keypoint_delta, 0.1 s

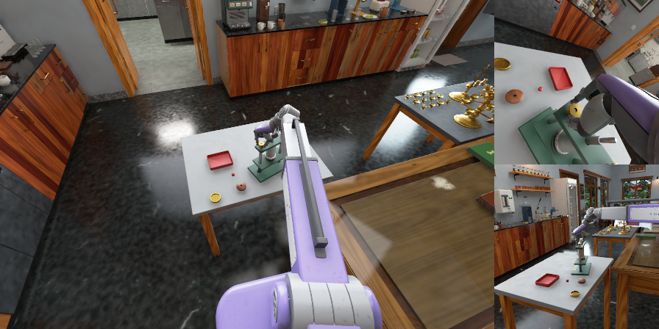R 69 688 734, 1 100 0, -85 1 53, 5, tips 14 28 121, 22 63 123, 7 32 70, -8 28 64, -17 31 56. Base. Head -12 49. Camera 920, 0 75 66, 100 0 0

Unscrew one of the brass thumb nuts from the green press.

R500500500497499511500499491t501523491i498476492m500500500r500500498l501500501 B500500500
